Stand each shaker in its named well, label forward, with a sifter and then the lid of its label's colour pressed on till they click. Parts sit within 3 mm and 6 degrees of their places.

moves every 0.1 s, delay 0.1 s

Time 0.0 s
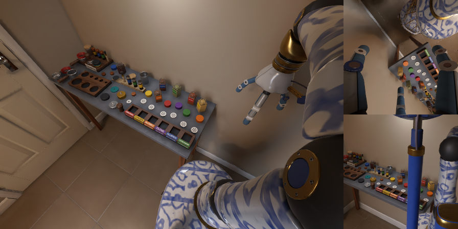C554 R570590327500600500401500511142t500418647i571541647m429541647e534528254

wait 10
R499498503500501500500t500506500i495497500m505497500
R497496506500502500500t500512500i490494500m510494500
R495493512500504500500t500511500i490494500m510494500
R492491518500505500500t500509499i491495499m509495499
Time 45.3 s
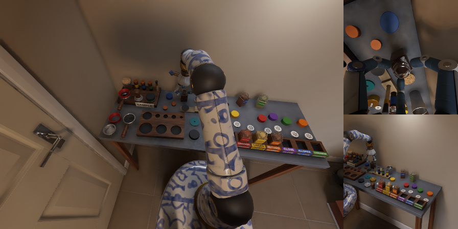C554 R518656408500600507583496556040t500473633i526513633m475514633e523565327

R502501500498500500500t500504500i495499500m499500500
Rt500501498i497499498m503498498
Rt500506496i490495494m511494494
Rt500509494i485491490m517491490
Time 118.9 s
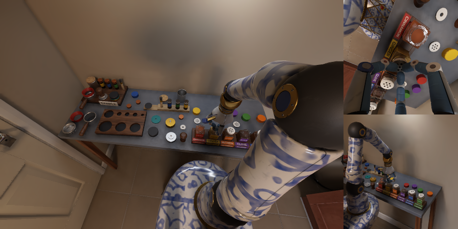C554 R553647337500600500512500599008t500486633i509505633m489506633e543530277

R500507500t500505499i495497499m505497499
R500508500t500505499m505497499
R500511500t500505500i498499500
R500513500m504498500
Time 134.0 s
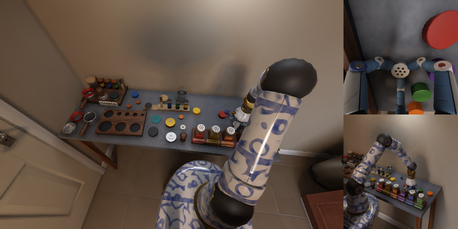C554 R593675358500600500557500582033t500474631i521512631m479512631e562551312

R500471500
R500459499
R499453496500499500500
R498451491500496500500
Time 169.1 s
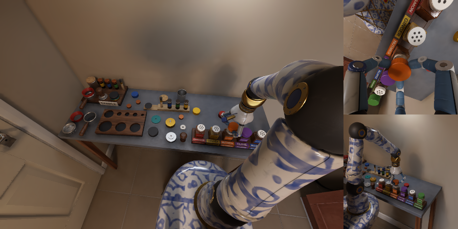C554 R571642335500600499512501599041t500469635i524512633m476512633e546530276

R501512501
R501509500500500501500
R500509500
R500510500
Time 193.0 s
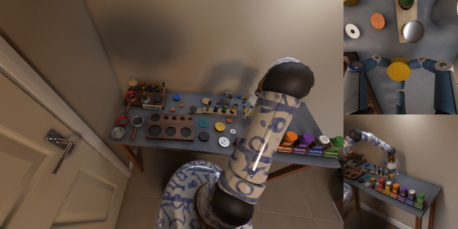C554 R610656367501600501561499579040t500468635i523512633m477513632e566551311

R518447448499479500500
R520448443499478500500
R521450442499477500500
R519456446499478500500t500506497i497496498m504495498
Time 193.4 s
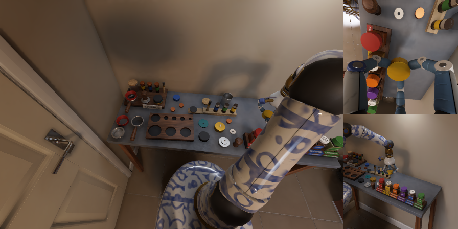C554 R618633344501600502533498594040t500468636i523512633m476513632e564538291

R516476455498482500500
R512500468498487500500
R508524482499492500500m503496499
R503537492
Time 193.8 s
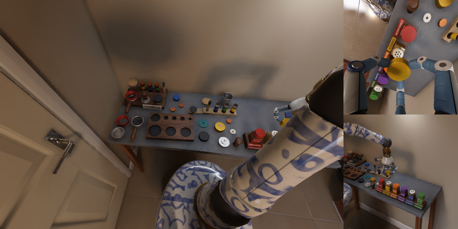C554 R623631330500600501513499599041t500468635i523512632m476513632e563535284

R501534498
R501521500
R500511499
hold
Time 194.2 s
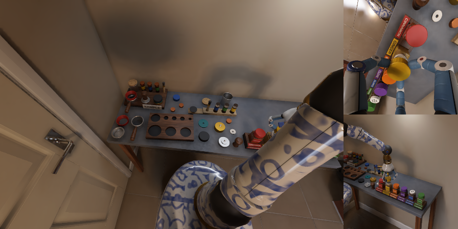C554 R623642329500600500512500599041t500468635i523512632m476513633e567537287

R500500500
hold
hold
R500500500
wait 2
R501501502498500501500
R501503504497500502500
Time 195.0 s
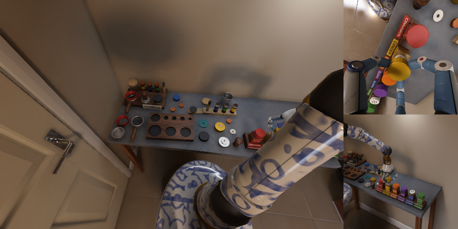C554 R623642329500600500512500599041t500468635i523512632m476513633e567537288

R501507504497500502500
R501509502
R501509501
R500509500
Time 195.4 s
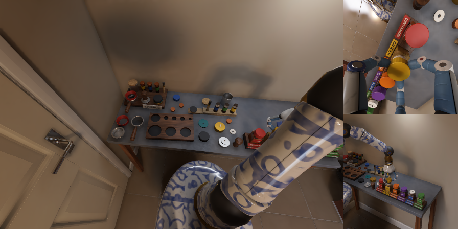C554 R624645330498600497512504599041t500468635i523512632m476513633e569540291

R500509500
R500509500
R500508500
R500507500
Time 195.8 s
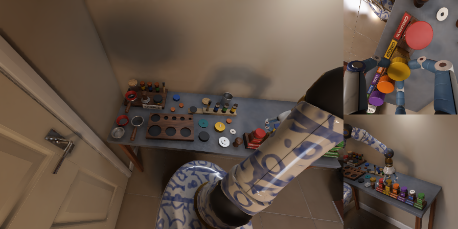C554 R624650330498600497512503599041t500468635i523512632m476513633e571541292

R500506500
R500505500t500506497i498497499m503497499
R500502499t500502500i499499500m501499500
R499500499t500499501i501500500m499500500
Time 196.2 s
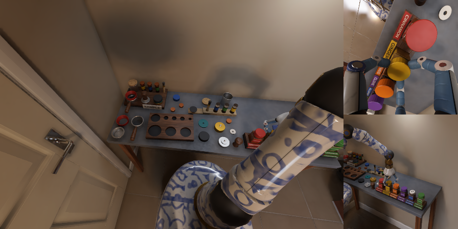C554 R624652330498600497512503599041t500468635i523512632m476513633e571541292

Ri501501500m499500500
Rt500498502i502501500m498501500
Rt500497504i502501500m498501500
Rt500496505i503502500m496502500
Rt500499502i505503502m495503502
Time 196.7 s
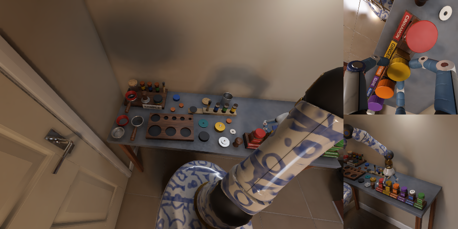C554 R623652330498600497512503599050t500463640i527514633m472515633e571541292

Rt500502497i505503503m496503503
R500498500i503503503
R500492498502500499500t500501497
R499486497503500498500
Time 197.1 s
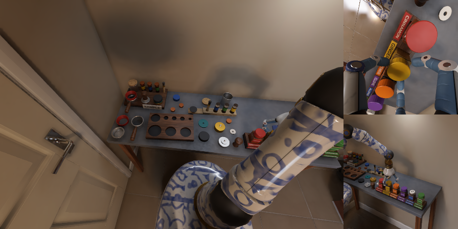C554 R623650330499600498512502599054t500465637i530517636m469517636e570540291

R498486497
R499491499501499500500t500501498i498499497m503499497
R500495500t500505496i496498496m505498496
R500497500500500500500i496498497m505498497
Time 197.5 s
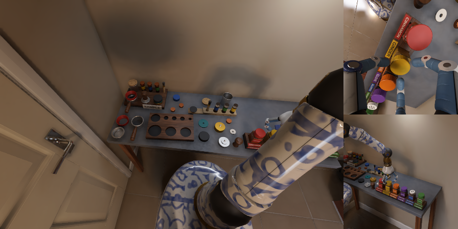C554 R623646329500600500512500599049t500467634i528516634m472516634e568538288

Ri496498499m504498499
Ri496498500m504497500
Rt500501500i496498500m504497500
Rt500502500i496498500m504497500
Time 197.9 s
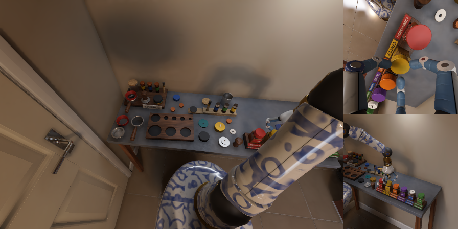C554 R623646329500600500512500599040t500470632i524514633m477513633e568538288

Rt500502500i496497500m504498500
Rt500505500i496497500m504498500
Rt500505500i496497500m504498500
Rt500505500i496498500m504497500
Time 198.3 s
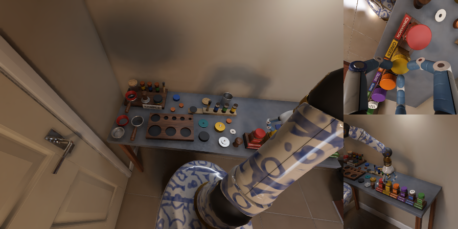C554 R623646329500600500512500599028t500476633i518510633m482510633e568538288

Rt500504500i496498500m504497500
Rt500504500i496498500m504497500
R500501500t500504500i496498500m505498500
Rt500504500i496498500m505498500
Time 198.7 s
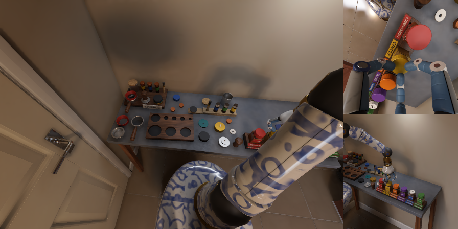C554 R623646329500600500512500599017t500481633i514508633m487507633e568538288

R500502500t500504500i496498500m505498500
R500504500t500505500i496497500m505497500
R500506500t500505500i496497500m504497500
R500507501t500505500i495497500m505497500
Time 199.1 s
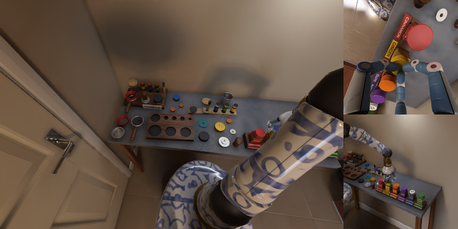C554 R623648329500600500512500599007t500486633i510505633m492505633e569539289

R500509501t500505500i495498500m504497500
R500513501i496498500
R500515500t500504501i496499501
R500516500
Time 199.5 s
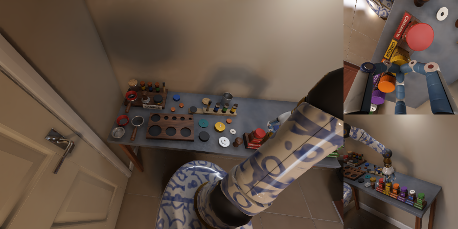C554 R624648330501600500512499599001t500490631i508503632m494502632e570539290

R500517500
Rt500503501
hold
Ri498500501
R500516500i500501501m500501501
R500512500t500503501
R499506501t500496501i503502501m495503501
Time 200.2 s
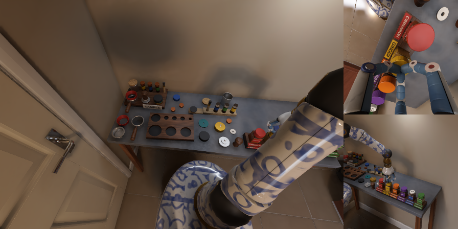C554 R624648330500600500512500599001t500492631i508505631m494504631e570539290

R494495504t500489502i509505502m489506502
R487483508t500480503i516509502m482510502
R475474515500501500500t500481501i517510501m482510501
R464472524500502500500t500485502i515509503m485508503
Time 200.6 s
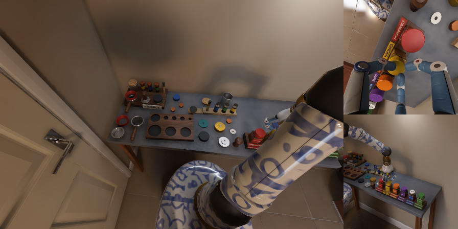C554 R617642333500600500513500599034t500474634i521512633m478513633e564537288

R455481531t500491502i510506504m490506504
R449491535500501500500m495503504
R447498536500502500500
R447500536500502501500i501500501
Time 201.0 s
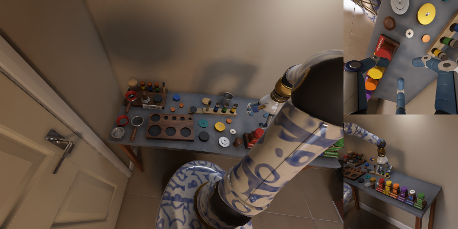C554 R596637347501600500515500599055t500465636i531518637m469518637e556534288

R446500536500502501500
R446500537501502501500t500500501
R447500536501502501500t500499502
R446500536
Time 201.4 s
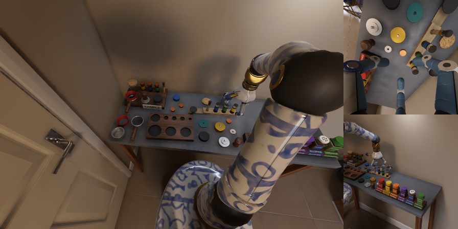C554 R570637365500600500518500598056t500464637i531518637m469518637e550536295

R448501536500501500500
R446500536500502501500
R446500537501502501500
R447500536501502501500
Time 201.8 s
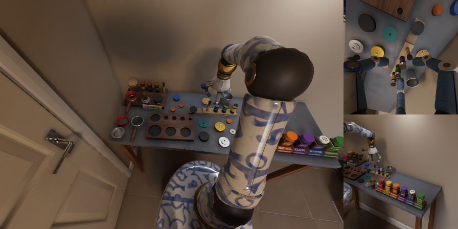C554 R550637379500600499521501598056t500464638i531518637m469518637e543541305

R446504536501502500500
R447509536501502500500
R447522536
R448536536501501501500
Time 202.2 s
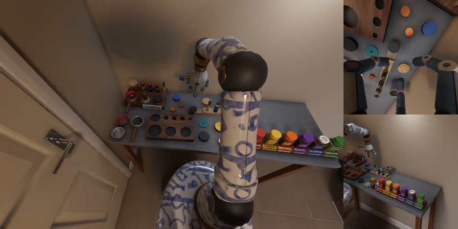C554 R527642395501600499523501597056t500464638i531518637m469518637e534552318

R452546534501502501500
R458548530
R470538522501501500500
R482526514
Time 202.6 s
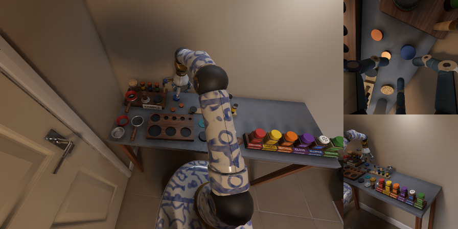C554 R508660406501600499526501597056t500464638i531518637m469518637e525571331

R493513506
R499505502
hold
hold
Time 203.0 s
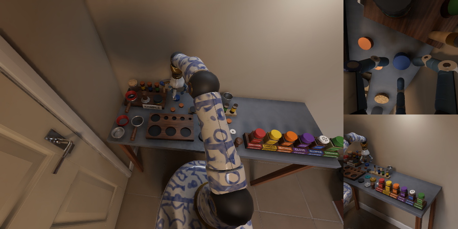C554 R506664408501600500526500597056t500464638i531518637m469518637e523575333

hold
hold
R500504501
R500509503
R500516503
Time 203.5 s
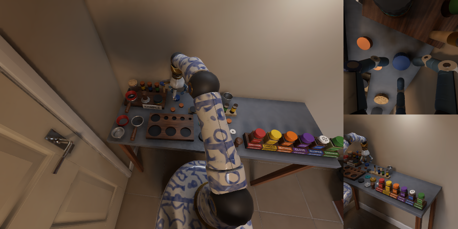C554 R506665409500600500526500597056t500464638i531518637m469518637e523576334

R501521502
R500518501
R500512500
R500506500
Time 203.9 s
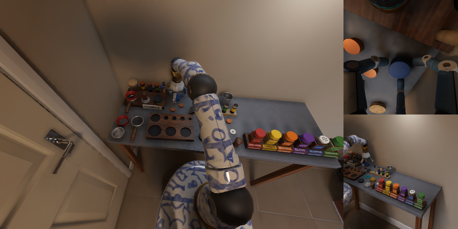C554 R506673409500600500526500597056t500464638i531518637m469518637e523580335

hold
hold
Rt500502498i497499497m502499497
Rt500509495i493496495m507496495
Rt500512496i490494496m510494496
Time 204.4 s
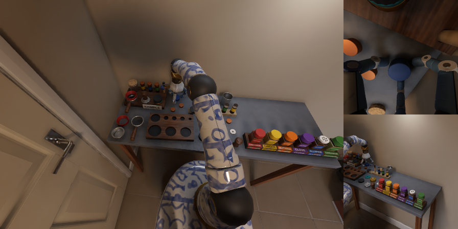C554 R506673409500600500525500597049t500467635i528516635m472516635e523580336

Ri491495498m509495498
Rt500499501i499499499m502499499
Rt500496501i496498497m505497496
Rt500499500i493496495m507496495
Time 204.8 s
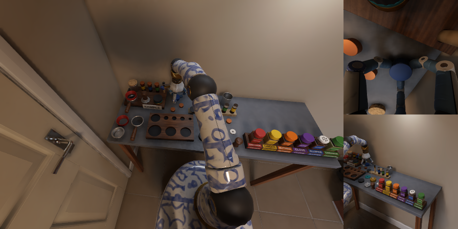C554 R506673409500600500525500597043t500469635i525514633m475514633e523580336

Rt500503499i492496496m508496496
Ri494497498m506497498
Ri495498498
hold
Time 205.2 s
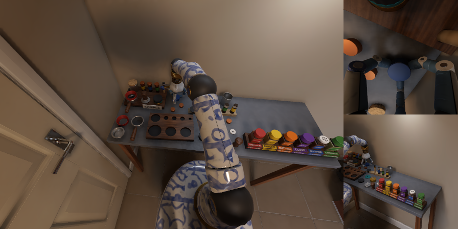C554 R506673409500600500525500597041t500469635i524513632m476513632e523580336

hold
R501492499t500504498i495497498
R503482498
R510468494m505497498
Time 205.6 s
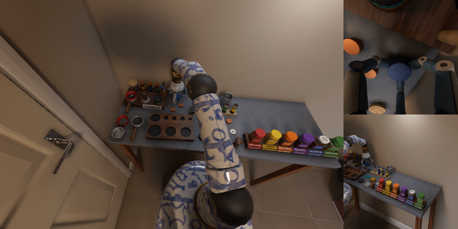C554 R507668409500600500526500597041t500469635i524513632m476513632e523578335

R520456490
R534449483500499500500i496497498
R546448476
R553451472499499500500
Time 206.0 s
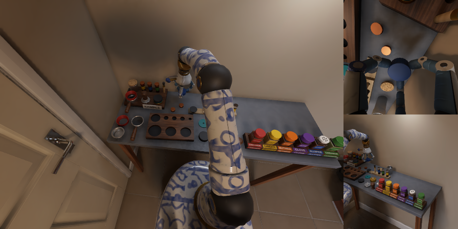C554 R520649402500600501525499597041t500469635i524512632m476513632e531560325

R557456471499498500500
R558471471
R558485471499499499500
R557494471499499499500
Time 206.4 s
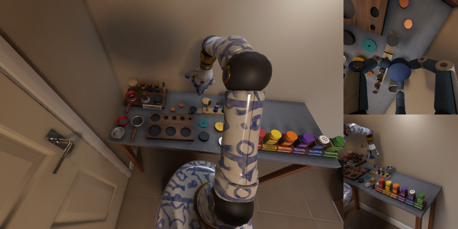C554 R545636390500600501523499597041t500469635i524512632m476513632e542546312

R558498470499499500500
R557500471499499500500
R558500471499498499500t500505498i496497499m504496498
R557500472
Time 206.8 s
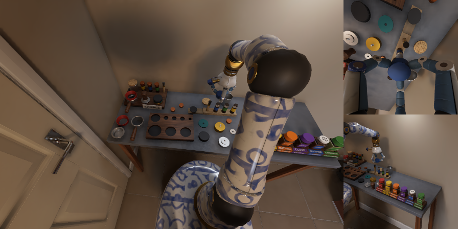C554 R570636377500600500520500598041t500469635i524512632m476512632e551541304

R557500472499499499500
R557500471499499500500
R557500471499499500500
R557500471500499499500
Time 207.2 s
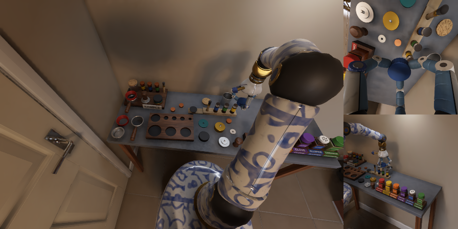C554 R594636365500600500519500598041t500469635i524512633m476512632e559540299

R558500471500499499500
R556499471
R557500471499498500500
R557500471
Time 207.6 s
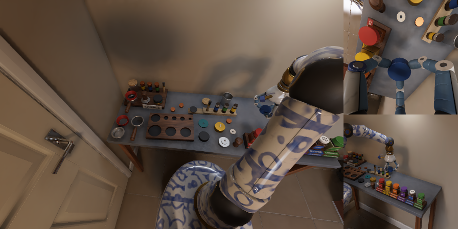C554 R619636352500600500517500599041t500469635i524512633m476512632e568542297

R556500472500499499500
R557499471500499499500i497496499m504497499
R557500470500499499500
R557500471500499499500
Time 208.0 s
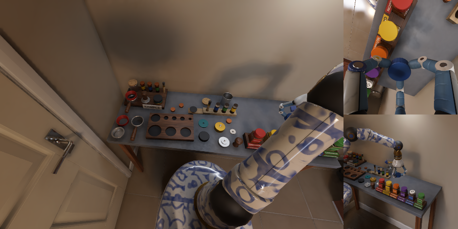C554 R644636340500600500515501599041t500469635i524512633m476512633e580547295

R557500471500499499500
R555500472500498499500
R552500473
R543501478
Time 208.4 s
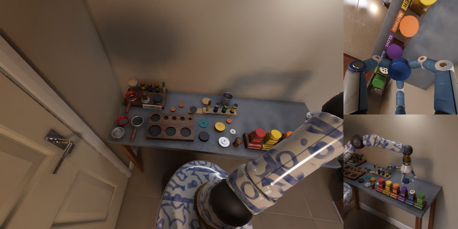C554 R668636327500600499513501599041t500469635i524512633m476512633e595559293

R532502484500499499500
R518507491
R508513496
R503513499
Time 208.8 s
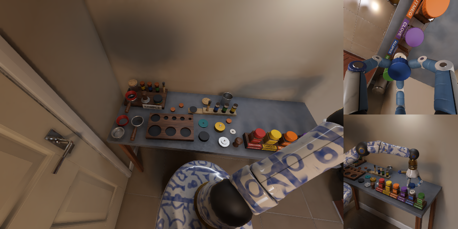C554 R677639323500600499512501599041t500469635i524512633m476512633e602566292

R500509500
R499506500
R500502501
hold
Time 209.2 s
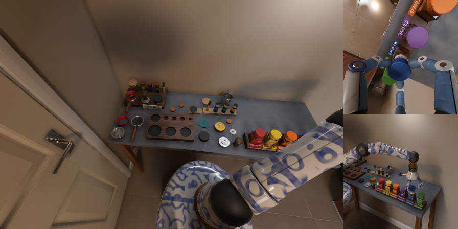C554 R677642323500600499512501599041t500469635i524512633m476512633e603566292

R500500500
hold
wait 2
R500506502499500502500
R501513503498500503500
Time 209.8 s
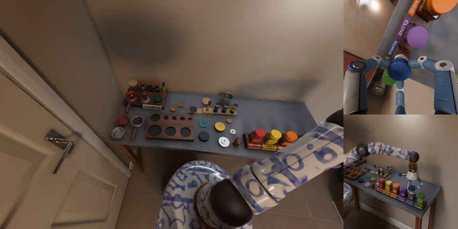C554 R678643323499600499512501599041t500469635i524512633m476512633e604568292

R502514502
R500510500
R500508500
R500509500
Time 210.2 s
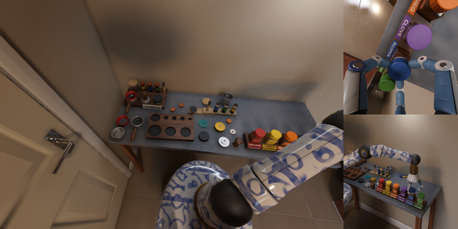C554 R678648323498600498512503599041t500469635i524512633m476512633e605571293

R500509500
R500508500
R500506500
R500504500t500505496i497497498m503498498
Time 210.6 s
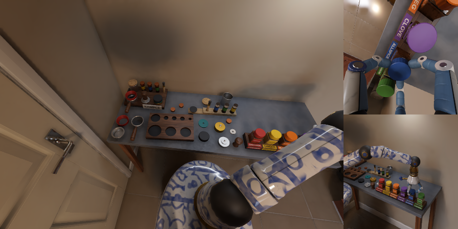C554 R678652323498600498512503599041t500469635i524512633m476512633e605572293

Rt500501500i499499500m501499500
Rt500499500i501500500m499500500
R500499499t500499500i501501500
Rt500498500i502501500m498501500
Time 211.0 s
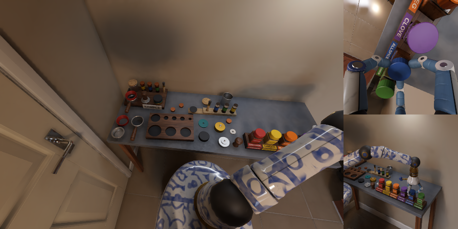C554 R678652323498600498512503599044t500467635i526513633m475513633e605572293

Rt500497500i502501500m498501500
Rt500496502i505503502m495503502
Ri505504503m495504503
Rt500500501m497503503
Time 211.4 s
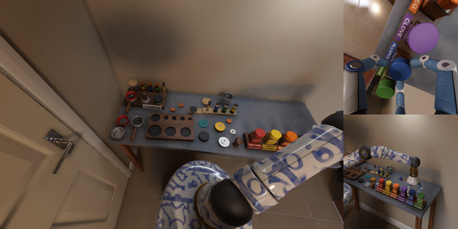C554 R678652323498600498512503599053t500464637i530515635m471516635e605572293

R499496500i501502501m499502501
R498489499502500498500
R498486498
R499488498501500499500
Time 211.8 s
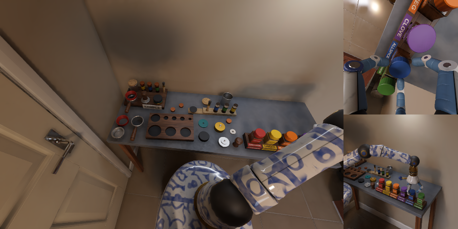C554 R677647323500600500512500599054t500465637i531517636m470517636e604568292

R501493500t500506496i495498496m504498496
R500496500
R500498500t500504497i496498497m504498497
R500499500i497498499m504498499
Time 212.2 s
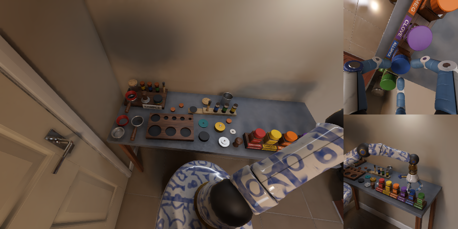C554 R677646323500600500512500599044t500470633i526515633m473515632e603567292

Ri496497500m504498500
Rt500501500m504498500
Rt500502500i496498500m504498500
Rt500504500i496498500m504498500
